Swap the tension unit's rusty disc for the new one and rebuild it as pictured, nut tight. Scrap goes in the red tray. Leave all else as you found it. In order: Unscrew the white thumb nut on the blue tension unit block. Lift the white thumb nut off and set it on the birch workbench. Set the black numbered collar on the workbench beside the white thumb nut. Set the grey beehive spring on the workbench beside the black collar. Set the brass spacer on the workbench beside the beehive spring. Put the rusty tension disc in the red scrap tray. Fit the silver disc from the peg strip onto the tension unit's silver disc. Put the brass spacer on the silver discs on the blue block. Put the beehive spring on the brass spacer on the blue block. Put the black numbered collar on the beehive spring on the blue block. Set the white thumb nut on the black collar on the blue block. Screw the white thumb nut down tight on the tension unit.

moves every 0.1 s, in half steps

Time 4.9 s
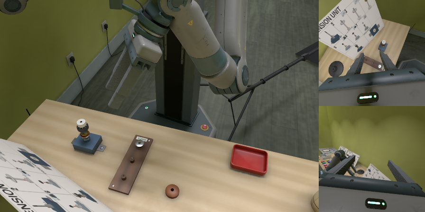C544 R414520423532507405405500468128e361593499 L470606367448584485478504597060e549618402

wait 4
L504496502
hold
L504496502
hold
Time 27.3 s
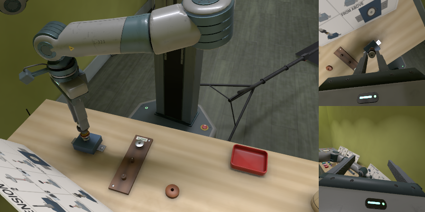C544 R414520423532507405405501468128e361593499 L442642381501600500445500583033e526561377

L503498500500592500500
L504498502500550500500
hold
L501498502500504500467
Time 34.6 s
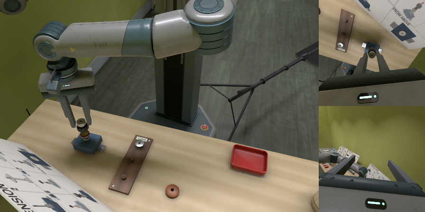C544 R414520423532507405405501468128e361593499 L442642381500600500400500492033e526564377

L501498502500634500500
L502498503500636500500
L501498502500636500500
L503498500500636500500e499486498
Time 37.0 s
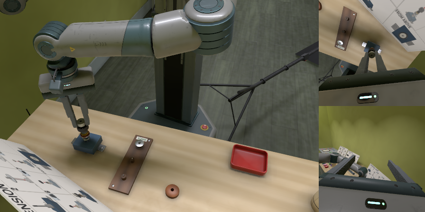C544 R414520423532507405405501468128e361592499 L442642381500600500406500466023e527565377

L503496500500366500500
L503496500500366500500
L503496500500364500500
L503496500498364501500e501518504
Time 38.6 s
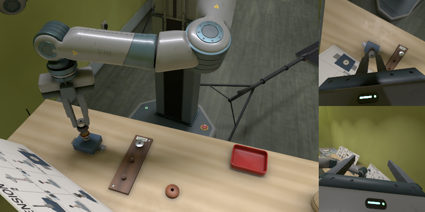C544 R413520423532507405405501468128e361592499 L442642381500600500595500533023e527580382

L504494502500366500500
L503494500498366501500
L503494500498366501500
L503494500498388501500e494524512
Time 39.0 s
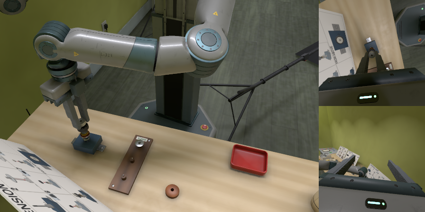C544 R414520423532507405405501468128e361592499 L442642381500600500545500589023e526585384

L503494500498430501500
hold
hold
L503494500500498500500
hold
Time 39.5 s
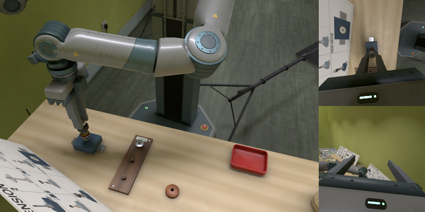C544 R414520423532507405405501468128e361592499 L442642381500600500525500597023e526587385

hold
L503494500498500501515
L503494500498500501509
hold
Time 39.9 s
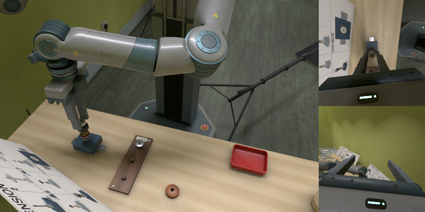C544 R414520423532507405405501468128e361592499 L442641381500600500524500597032e526587385

hold
L502500503500508500500
L502500503500544500500
L502498503500586500500
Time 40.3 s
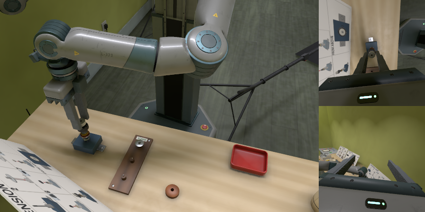C544 R414520423532507405405501468128e361593499 L442642381500600500536500593032e526586385

L503498500500618500500
L503498500500630500500e501464484
L503498500502634499500
L503498500502634499500
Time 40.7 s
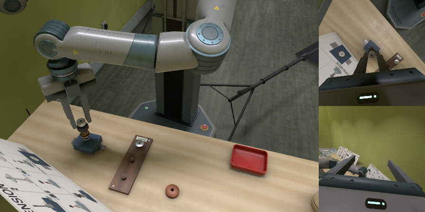C544 R414520423532507405405501468128e361593499 L442642381500600500590500544032e527581382

L503498500500634500500
L503498500500634500500
L504498502500636500500e499470488
L504498502500636500500
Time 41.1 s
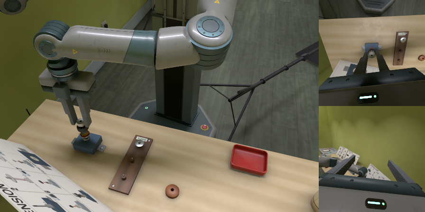C544 R414520423532507405405501468128e361593499 L442642381500600500595500468032e527577381

L503496500500636500500
L503498500500634500500
L503498500500634500500
L503498500500634500500e495474494
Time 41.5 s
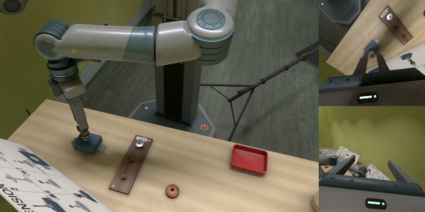C544 R414520423532507405405501468128e361593499 L442642381500600500545500411032e527573379

L503498500500634500500
L503496500500634500500
L504500502500636500500
L501498502500636500500
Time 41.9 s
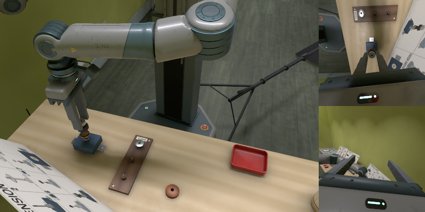C544 R414520423532507405405501468128e361593499 L442642381500600500469500405032e527569378

L501498502500636500500e495478496
L501498502500634500500
L503498500498634501500
L504498502500634500500
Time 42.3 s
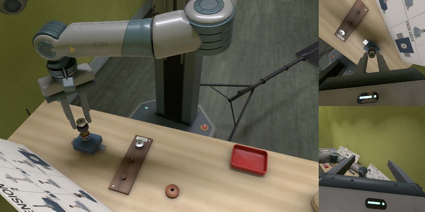C544 R414520423532507405405501468128e361593499 L442642381500600500411500455032e527565377

L504498502500636500500
L503498500500636500500e496482498
L503498500500636500500
L503498500498634501500
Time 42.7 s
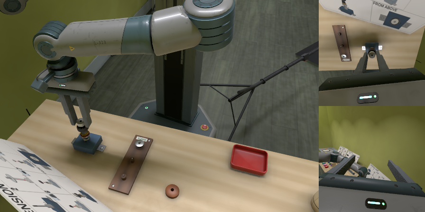C544 R414520423532507405405501468128e361592499 L442642381500600500405500531032e526562377

L501498502500634500500
L501500502500634500500
L503498500500634500500e494486499
L503498500500628500500
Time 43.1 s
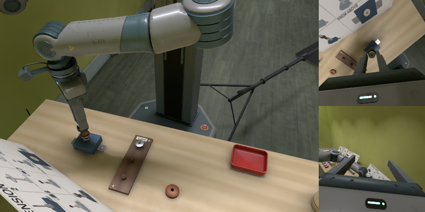C544 R414520423532507405405501468128e361593499 L442642381500600500454500589032e526561377

L503496500500592500500
L504498502500550500500
hold
L503498500501504502467
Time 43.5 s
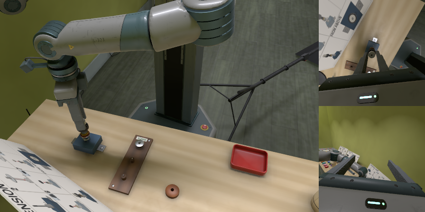C544 R414520423532507405405501468128e361593499 L442642381500600500484500599032e526559376

L503498500
hold
L503498500500498500500
L503498500500492500500
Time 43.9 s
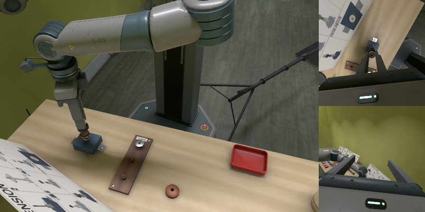C544 R414520423532507405405501468128e361593499 L442642381500600500483500599023e526559376

L503498500500456500500
L501498502500416500500
L503498500500382500500e497510502
L503498500500370500500
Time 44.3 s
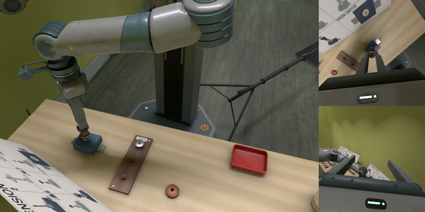C544 R414520423532507405405500468128e361593499 L442642381500600500440500580023e526560377

L503496500500366500500
L503496500500366500500
L503496500498366501500
L503496500498366501500e500512503
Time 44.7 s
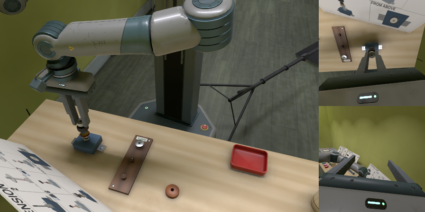C544 R414520423532507405405501468128e361592499 L442642381501600500401501516023e526563377

L503496500498366501500
L503496500498366501500
L503496500498366501500
L503496500498366501500e498516504
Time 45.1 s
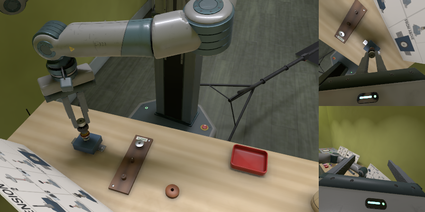C544 R414520423532507405405501468128e361592499 L441642381501600500419501442023e526565378

L503494500498366501500
L503494500498366501500
L503494500498366501500
L506494501498374501500e501516504
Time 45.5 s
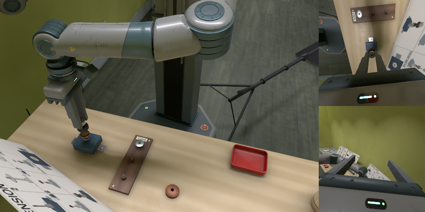C544 R414520423532507405405501468128e361592499 L442641381500600500483500402023e527568378

L504498502501410502500
L503500500500452500500
hold
L503498500500496500500
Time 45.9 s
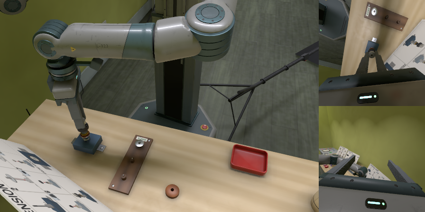C544 R414520423532507405405501468128e361593499 L442641381500600500513500401023e527570378

L504498502
hold
hold
L503488500
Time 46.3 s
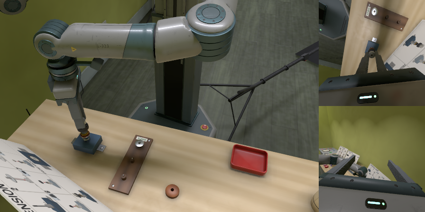C544 R414520423532507405405501468128e361593499 L442641381500600500513500401023e527570378

L501478504500506500500
L493466521500532500500
L482462542500564500500
L467468568500594500500
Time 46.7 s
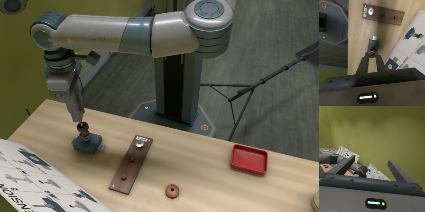C544 R414520423532507405405500468128e361593499 L440636384500600500492500400023e526567378

L456480587500614500500
L451502594500622500500e435486520
L454522588500626500500
L463550574500626500500
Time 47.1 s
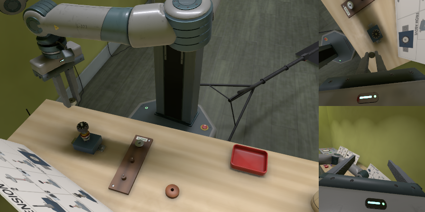C544 R414520423532507405405501468128e361593499 L432636397500600500436500423023e516565381

L474572561500626500500
L481596545500626500500
L486608531501622502500
L493610518501610502500
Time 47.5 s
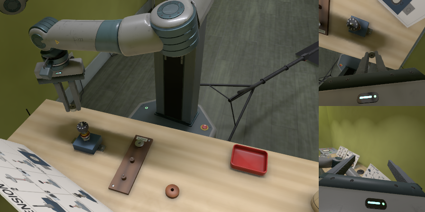C544 R414520423532507405405501468128e361592499 L428653406501600501400501494023e510571385

L497598510500592503500
L501572504498560501500
L502546503498530501500
L502522503
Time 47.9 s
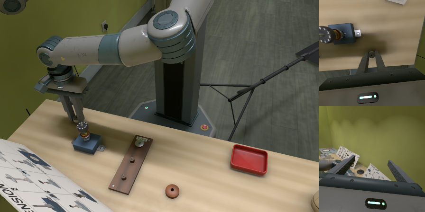C544 R414520423532507405405501468128e361592499 L427666407500600500404500527023e508577388

L503508500
hold
hold
hold
L503500500500500500518
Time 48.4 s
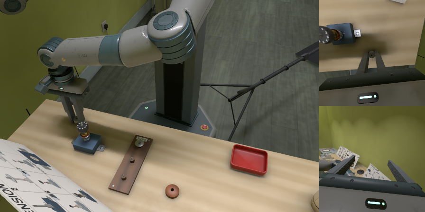C544 R414520423532507405405501468128e361592499 L427666407500600500404500528023e508578389

hold
hold
hold
hold
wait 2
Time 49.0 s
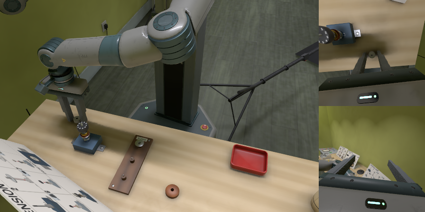C544 R414520423532507405405501468128e361592499 L428666407500600500404500528041e508578389

L503478500497504502500e498482494
L504456499495510504500
L504418495491520507500
L508394491487526510515
